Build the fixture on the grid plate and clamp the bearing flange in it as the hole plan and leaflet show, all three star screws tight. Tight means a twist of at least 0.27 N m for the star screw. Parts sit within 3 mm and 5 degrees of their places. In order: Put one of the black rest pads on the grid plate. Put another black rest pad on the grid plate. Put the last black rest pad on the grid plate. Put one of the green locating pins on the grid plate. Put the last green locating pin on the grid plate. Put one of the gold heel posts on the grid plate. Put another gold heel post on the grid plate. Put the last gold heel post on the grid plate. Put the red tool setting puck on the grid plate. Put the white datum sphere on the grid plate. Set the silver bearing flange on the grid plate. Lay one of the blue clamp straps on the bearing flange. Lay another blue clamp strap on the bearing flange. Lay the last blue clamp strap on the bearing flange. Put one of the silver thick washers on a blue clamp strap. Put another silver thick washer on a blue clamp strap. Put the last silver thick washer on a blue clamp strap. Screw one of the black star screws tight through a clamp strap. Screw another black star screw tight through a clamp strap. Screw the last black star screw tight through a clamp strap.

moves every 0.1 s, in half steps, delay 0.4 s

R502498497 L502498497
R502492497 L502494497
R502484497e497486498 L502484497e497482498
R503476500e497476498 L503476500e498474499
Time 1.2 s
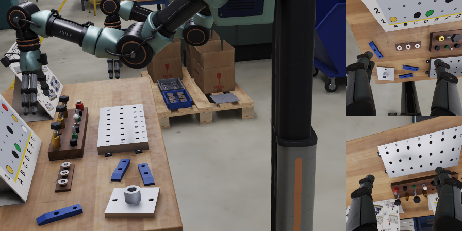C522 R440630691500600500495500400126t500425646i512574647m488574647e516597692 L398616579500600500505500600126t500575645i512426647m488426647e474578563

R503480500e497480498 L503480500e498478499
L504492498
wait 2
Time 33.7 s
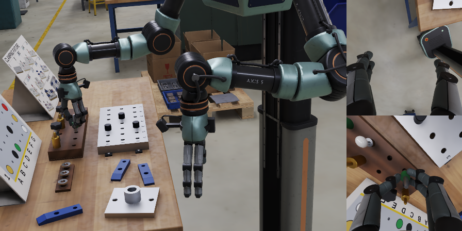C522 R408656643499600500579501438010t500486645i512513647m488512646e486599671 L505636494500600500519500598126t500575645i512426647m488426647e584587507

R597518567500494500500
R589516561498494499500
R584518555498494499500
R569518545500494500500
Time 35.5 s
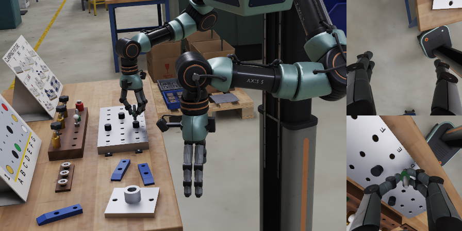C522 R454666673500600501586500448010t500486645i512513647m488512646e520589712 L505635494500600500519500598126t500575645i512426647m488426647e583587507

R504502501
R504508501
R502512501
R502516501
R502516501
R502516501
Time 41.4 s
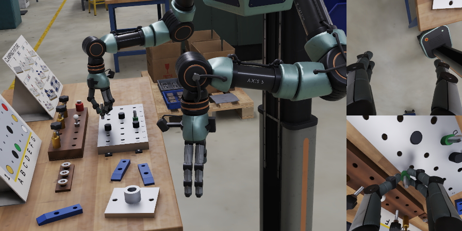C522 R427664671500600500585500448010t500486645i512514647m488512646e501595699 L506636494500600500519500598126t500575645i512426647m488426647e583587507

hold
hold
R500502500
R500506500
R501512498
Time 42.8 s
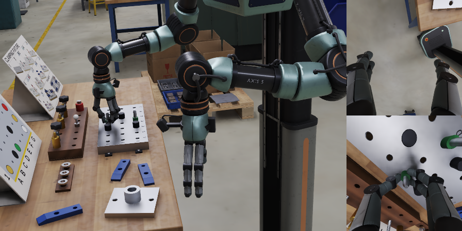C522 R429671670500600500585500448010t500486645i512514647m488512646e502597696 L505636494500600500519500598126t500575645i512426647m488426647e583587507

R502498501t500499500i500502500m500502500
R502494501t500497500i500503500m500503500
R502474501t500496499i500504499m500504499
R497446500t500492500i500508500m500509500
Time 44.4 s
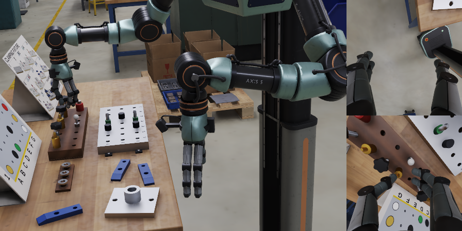C522 R389653666501600500578499438031t500475645i512524647m488523647e468587679 L505636494500600500519500598126t500575645i512426647m488426647e583587507

R503530502
hold
hold
Ri500499500m500499500
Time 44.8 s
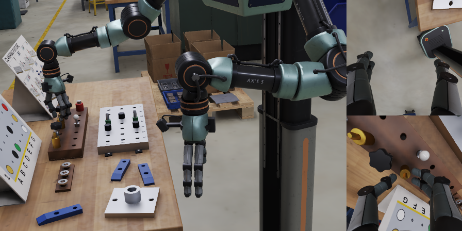C522 R387664666501600500578499438031t500475645i512524647m488523647e463583673 L505635494500600500519500598126t500575645i512426647m488426647e584587507

R503500502t500509500i500490500m500491500
Rt500502500i500498500m500499500
Rt500506499i500495499m500495499
Rt500505500i500494500m500499500
Rt500504500i500494500m500500501
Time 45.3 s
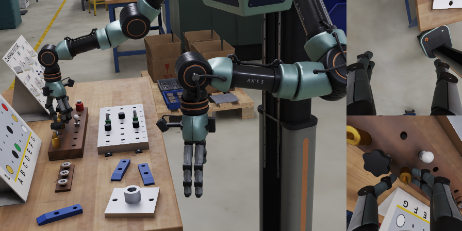C522 R387666666500600500578500438031t500475645i512523647m488523647e463583672 L505636494500600500519500598126t500575645i512426647m488426647e584587507

Rt500499500i500499499m500499500
Rt500504498i500496497m500496498
Rt500509496i500492496m500492497
Rt500508497i500493498m500494498
R503494500t500508497
R503474500
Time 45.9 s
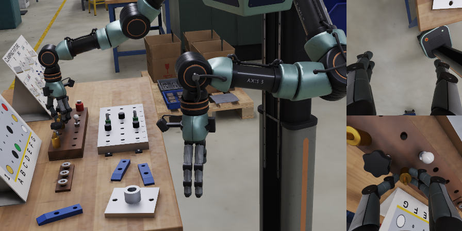C522 R387666666500600500578500438020t500481645i512518647m488518647e463583672 L505636494500600500519500598126t500575645i512426647m488426647e584587507

R504452501
R515430494i500493498
R531422481t500508497m500494498
R558436459t500510497i500492497m500493498
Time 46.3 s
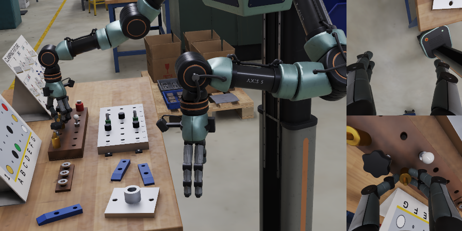C522 R387665666500600500578500438018t500482645i512517646m488518646e463584673 L505636494500600500519500598126t500575645i512426647m488426647e584587507

R583462444t500511496i500491497m500492498
R595488435
R599498431i500490496m500491497
R597510429t500511496
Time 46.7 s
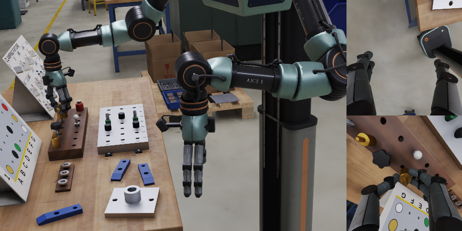C522 R391652663500600500578500438018t500482645i512517646m488517646e471589678 L505635494500600500519500598126t500575645i512426647m488426647e584587507

R592516436
R586524441
R578528447
R562530458
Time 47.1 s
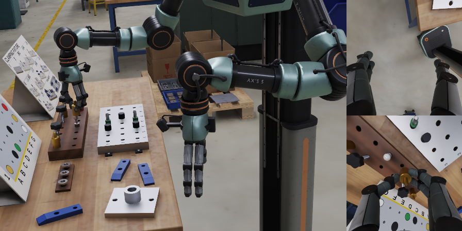C522 R413650647500600500578500438017t500483645i512516646m488517646e487599675 L506635494500600500519500598126t500575645i512426647m488426647e584587507

R548532469
R529532483
R515526491
R507516498
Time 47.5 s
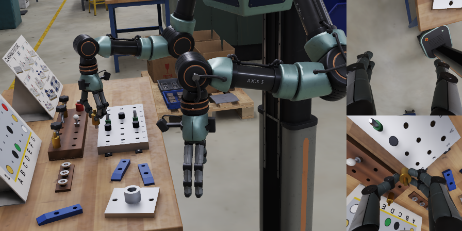C522 R429656636500600500578500437017t500483645i512516646m488517646e502604667 L506636494500600500519500598126t500575645i512426647m488426647e583587507

hold
hold
hold
hold
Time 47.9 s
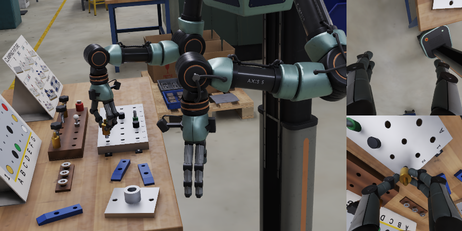C522 R433661633500600500578500437017t500483645i512516646m488517646e506605664 L506636494500600500519500598126t500575645i512426647m488426647e583587507

R502498504
R502500504
R502504504
R502510501
R502514501
R502516501
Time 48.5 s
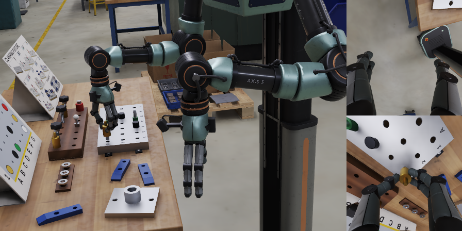C522 R433662633500600500578500437017t500483645i512516646m488517646e507605664 L505636494500600500519500598126t500575645i512426647m488426647e583587507

R502516501
R502514501
R500506503
hold
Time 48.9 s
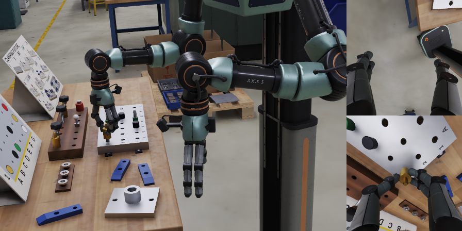C522 R433666633500600500578500437017t500483645i512516646m488517646e507605664 L506636494500600500519500598126t500575645i512426647m488426647e583587507

hold
hold
hold
hold
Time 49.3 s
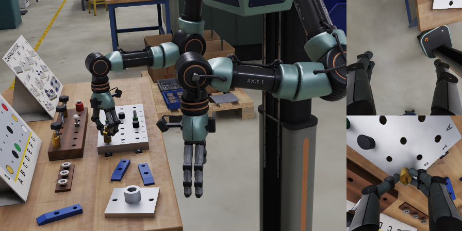C522 R433667633500600500578500437017t500483645i512516646m488517646e507605664 L505636494500600500519500598126t500575645i512426647m488426647e583587507

R502498504
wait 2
R500498503
Rt500509497i500493498m500494499
Rt500503499i500498499m500498499
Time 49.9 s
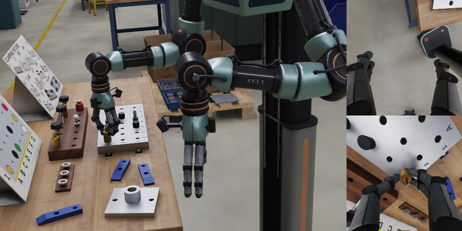C522 R433667634500600500578500437017t500483645i512516646m488517646e507605664 L506636494500600500519500598126t500575645i512426647m488426647e583587507

Rt500499500i500501500m500501500
Rt500498500i500502500m500502500
R500494503t500496500i500503500m500503500
R502474501t500496500i500504500m500504500
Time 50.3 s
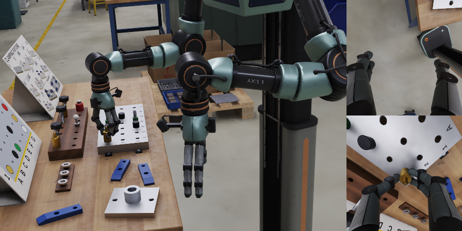C522 R433667633500600500578499437018t500483645i512517646m488518646e506605664 L506636494500600500519500598126t500575645i512426647m488426647e583587507

R497450500
R477432497500496500500
R451424491500494500500t500498500i500502500
R417440485500492500500
R394464479500492500500
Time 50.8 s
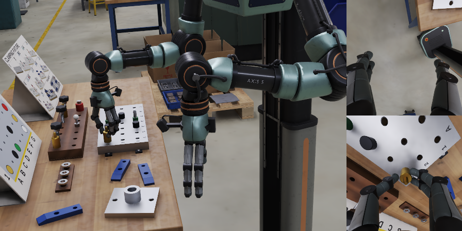C522 R433662634500600500578500437027t500478645i512521647m488522647e506605664 L505636494500600500519500598126t500575645i512426647m488426647e583587507

R384486479500490500500
R382498477500490500500t500499500
R403516481500492500500
R421530483499492502500
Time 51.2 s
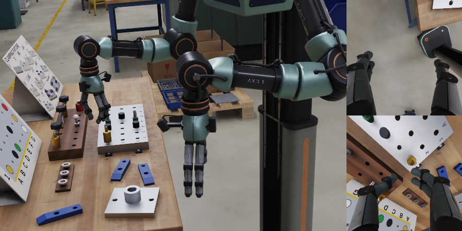C522 R417650630500600500581500442030t500476645i512523647m488523647e490601660 L506636494500600500519500598126t500575645i512426647m488426647e583587507

R446544490
R474554497500498503500
R494556501500498503500
R502544501
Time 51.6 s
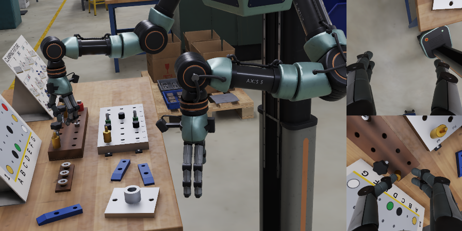C522 R395654626501600500585499447031t500475645i512523647m488523647e470589652 L505636494500600500519500598126t500575645i512426647m488426647e584587507

R502526501
R502508501
hold
hold
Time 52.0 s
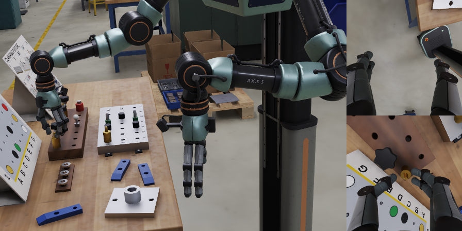C522 R392664625501600500586499449031t500475645i512523647m488523647e464584649 L505636494500600500519500598126t500575645i512426647m488426647e584587507

hold
hold
R503500500t500504500i500495500m500495500
R504500498t500508500i500493500m500493500
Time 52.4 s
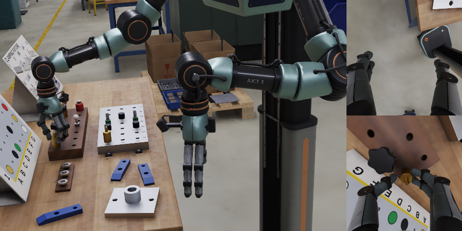C522 R391666625500600500586500449031t500475645i512523647m488523647e464583649 L505636494500600500519500598126t500575645i512426647m488426647e584587507

Rt500503499i500497499m500497499
Rt500502500i500497500m500497500
Rt500499500i500499500m500495500
Rt500498501i500501501m500496501
Rt500500501i500499500m500499500
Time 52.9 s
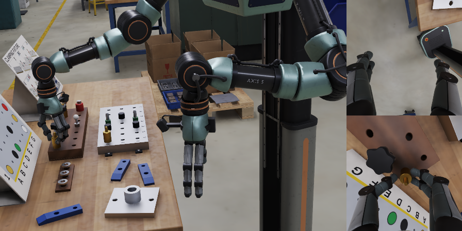C522 R392666625500600500586500449021t500481645i512519647m488519647e464584649 L505636494500600500519500598126t500575645i512426647m488426647e584587507

Rt500505499i500496499m500497499
Rt500508497i500494498m500495497
R503494502t500506498i500495498m500496498
R503474502t500506498i500495498m500495498
R503448502t500507498i500494498
R510422503
R526410506t500508497i500493498m500493498
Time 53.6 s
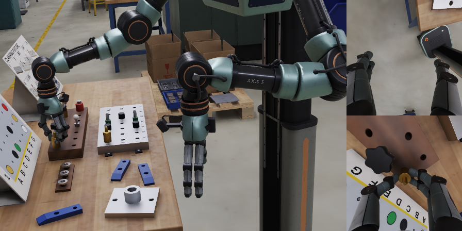C522 R392665625500600500586500449018t500481645i512517646m488516646e464584649 L505636494500600500519500598126t500575645i512426647m488426647e584587507

R557428509t500510496i500492497m500492497
R583456515t500511496i500491497m500491497
R605478520i500491497m500491497
R615488520t500511496i500490497
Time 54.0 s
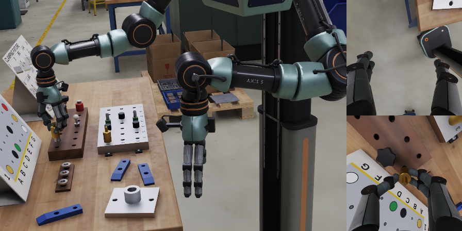C522 R395650625499600500586500448018t500482645i512517646m488516646e469589652 L505636494500600500519500598126t500575645i512426647m488426647e584587507

R622498521
R625504520
R623512522
R622518521
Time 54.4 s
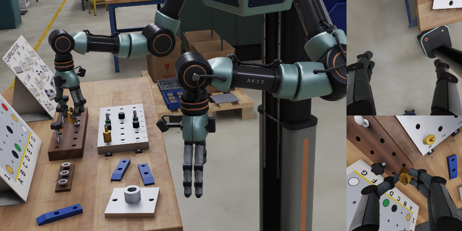C522 R417645629499600500586500448017t500482645i512516646m488516646e487599658 L506636494500600500519500598126t500575645i512426647m488426647e584587507

R612524520
R605530520
R582538517
R558546511
